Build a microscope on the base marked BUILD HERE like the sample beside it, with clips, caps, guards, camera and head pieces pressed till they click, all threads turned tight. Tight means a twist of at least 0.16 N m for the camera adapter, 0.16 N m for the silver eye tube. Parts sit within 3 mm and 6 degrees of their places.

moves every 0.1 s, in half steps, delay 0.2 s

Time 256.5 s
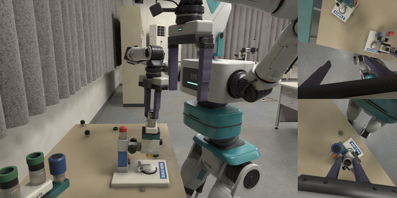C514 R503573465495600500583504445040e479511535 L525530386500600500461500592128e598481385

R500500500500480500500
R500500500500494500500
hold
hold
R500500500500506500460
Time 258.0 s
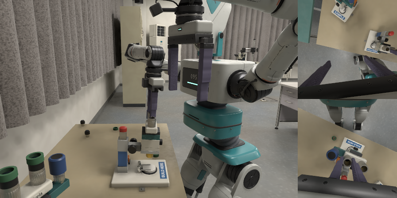C514 R503573465495600500506500400030e481504536 L525530386500600500461500592128e598481385

R499500502494616498500
R500500500496616499500e516468503
R502500501496614499500
R502502501494614501500
R502500501496616499500
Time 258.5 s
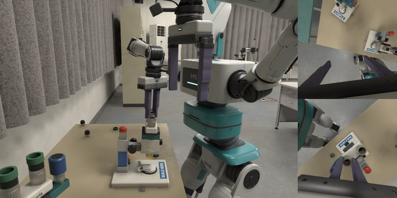C514 R503573465495600500420496440030e485498537 L525530386500600500461500592128e598481385

R500500500494616498500e523468500
R500500500494616498500
R502500501496616499500
R502500501496614499500
R502500501494614498500e531464497
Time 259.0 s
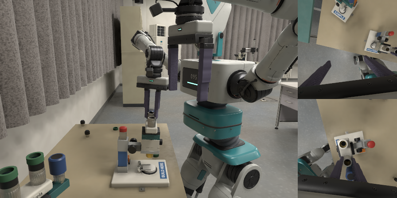C514 R503573465495600499416496554030e492487537 L525530386500600500461500592128e598481385

R500500500494616498500
R500500500494616498500
R500500500494614498500
R500500500494612501500
R500500500494606501500
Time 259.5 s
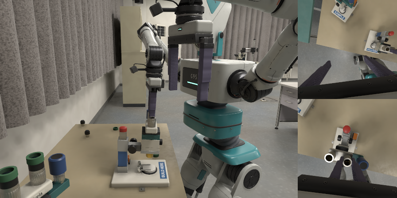C514 R503573465495600499510501599030e501478535 L525530386500600500461500592128e598481385

R500500500496578499500
R500500500497546500500
R500500500500520500500
R500500500500506500500
hold
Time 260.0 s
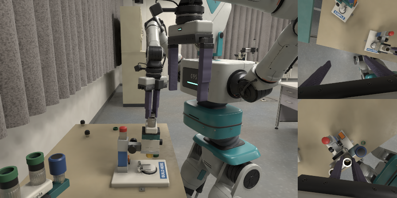C514 R503573465495600499572504569030e508473533 L525530386500600500461500592128e598481385

hold
R500500500500494500510
R500500500500486500500
R500500500503466500500
R500500500503442500500e481512505
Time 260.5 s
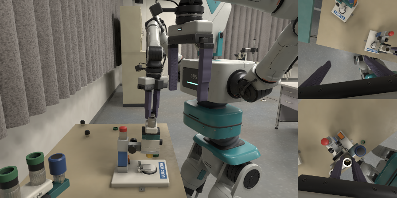C514 R503573465495600499573504568030e508473533 L525530386500600500461500592128e598481385

R500500500503418500500
R500500500504402501500
R500500500504394501500
R500500500506392499500
R500500500507392501500
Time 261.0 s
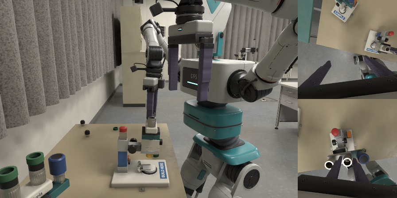C514 R503573465495600499510501599040e499480536 L525530386500600500461500592128e598481385

R498500499506392502500
R500500500504390501500e473530504
R502502501506390499500
R500502500506392499500
R498500499506392499500
